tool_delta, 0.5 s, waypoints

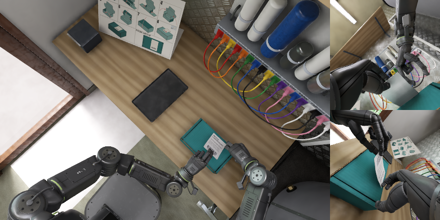R 290 952 29, 10 99 13, -57 -5 82, 36, tips 13 15 104, 20 63 105, 5 64 105, -8 34 56, -18 33 50. L 187 919 23, 64 38 67, -26 93 -27, 0, tips 11 -36 104, 17 -48 106, 3 -48 106, -9 -36 47, -18 -35 43. Base. Camera 1059, 0 98 22, 100 0 0

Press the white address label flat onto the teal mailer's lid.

R499500500500500500499t500500500i499500500m500500500r500500499l500500500 L500517498500500500500t499499500i500500500m500500499r500500500l500500500 B500500500
